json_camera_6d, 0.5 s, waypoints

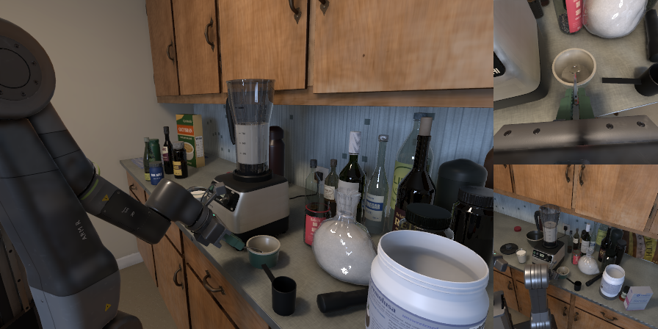R -23 206 677, 66 58 47, 44 22 -87, 9. Camera 450, -3 -97 -25
{"arm": {"position": [-0.023, 0.206, 0.677], "rotation": [0.611, -0.784, 0.111, 0.436, 0.216, -0.874], "gripper": 0.009}}

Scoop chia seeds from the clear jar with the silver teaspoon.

{"arm": {"position": [-0.024, 0.201, 0.676], "rotation": [0.609, -0.786, 0.108, 0.436, 0.217, -0.873], "gripper": 0.000}}
